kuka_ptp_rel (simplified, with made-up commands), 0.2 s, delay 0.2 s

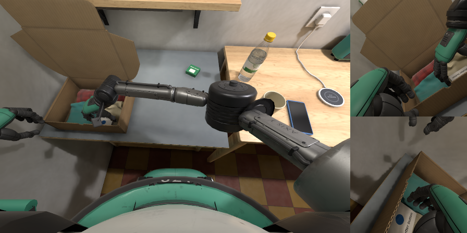R joints 67 -15 -90 61 68 -44 -12, 373 305 43, 0 4 -100, 7 100 4, 82, tips 15 -1 125, 21 95 126, 4 96 125, -13 96 122, -27 94 108. L joints 82 139 -108 138 90 -10 -16, 291 438 157, 26 -1 -96, -96 7 -26, 19, tips 15 -30 124, 21 -64 125, 4 -64 125, -13 -64 122, -28 -66 109. Torso joints 233. Base. Head 0 55. Camera 128 0 544, 46 0 -89, 0 -100 0

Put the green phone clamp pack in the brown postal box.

R: PTP_REL {A1 1.41, A2 1.82, A3 1.10, A4 4.07, A5 -1.16, A6 -1.52, A7 3.27}
R: GRIP(82.4)
L: GRIP(18.8)
